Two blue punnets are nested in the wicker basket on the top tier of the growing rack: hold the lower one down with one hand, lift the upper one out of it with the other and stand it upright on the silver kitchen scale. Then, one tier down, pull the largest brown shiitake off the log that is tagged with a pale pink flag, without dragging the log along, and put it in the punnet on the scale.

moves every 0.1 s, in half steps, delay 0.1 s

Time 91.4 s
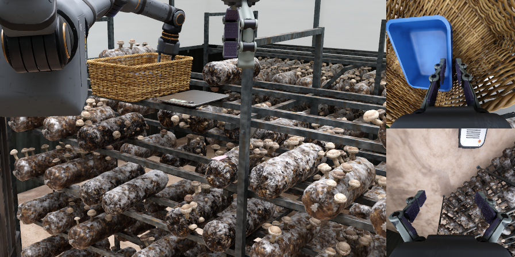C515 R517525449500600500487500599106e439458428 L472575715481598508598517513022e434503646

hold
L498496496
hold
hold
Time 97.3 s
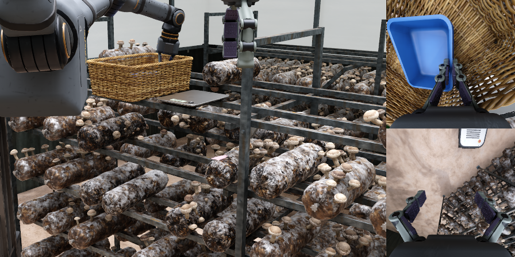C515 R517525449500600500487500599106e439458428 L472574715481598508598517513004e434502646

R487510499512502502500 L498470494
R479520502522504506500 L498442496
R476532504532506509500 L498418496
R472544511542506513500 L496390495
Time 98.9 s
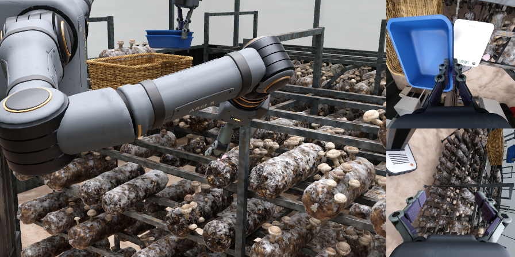C515 R512561473473555579524425561106e452549402 L493532681490599506580511442004e427479637

R528552599535510538500 L536522330479582487500
R534546609531510539500 L523528326479580487500
R541542620528508541500 L514532323479578485500
R544536629525506544500 L503534324480578482500
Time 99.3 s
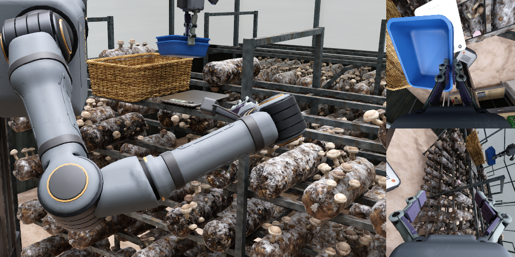C515 R517569489468533589544423545106e459574425 L498536654498600500548501412004e419478637

R546530637521504545500 L494534323479578481500
R546524643515500548500 L488532323478576479500
R545520646511498547500 L483532321477576477500
R542514649505496548500 L481530324478574472500
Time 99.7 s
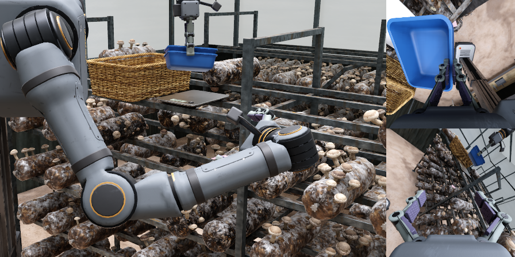C515 R525574511462514591564432537106e468583452 L497541627506599489507489401004e412482640

R538510649498494548500 L480528325478576468500
R529506650494490548500 L486522335480574463500
R523502651488488548500 L496518348482574456500
R515498652481486549500 L518514369488568449500
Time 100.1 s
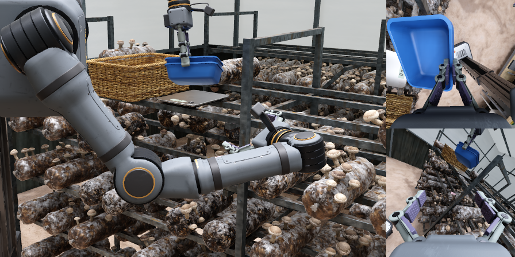C515 R531576535454504589577452542106e477579474 L495546601516595475465482408004e409490643

R507494653477484549500 L539510391488562440500
R495490651472482548500 L554508415493552440500
R485486647468482548500 L562508431493542442500
R475484634466484544500 L557514449495530452500
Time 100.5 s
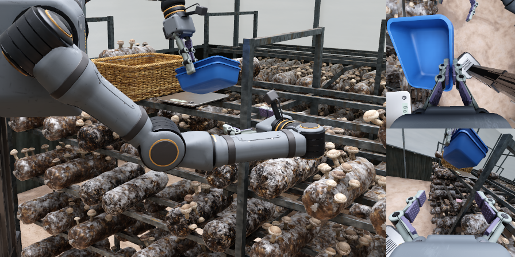C515 R532575560444501583581481555106e485567490 L502548586535586463435494425004e410494645

R468486612466488538500 L545520458498520464500
R470488584470492527500 L532522467
R475490556478494520500 L519522477500504489500
R484492530486498512500 L510516483
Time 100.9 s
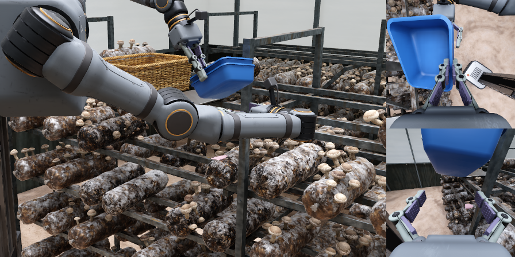C515 R527573576438503578578506562106e489556499 L508551581544580459428504431004e414483640

R492496512 L504508490500500496500
R495498504496500502500
L497500499499500498500
hold
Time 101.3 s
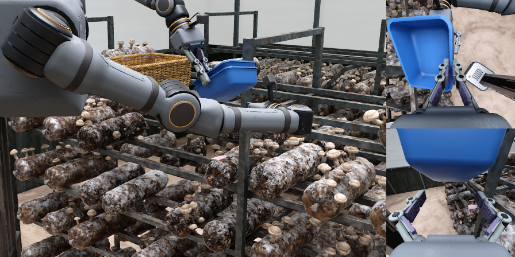C515 R527573578437504578577510562106e490554500 L509553580545579459428505431004e415481639

hold
hold
hold
hold
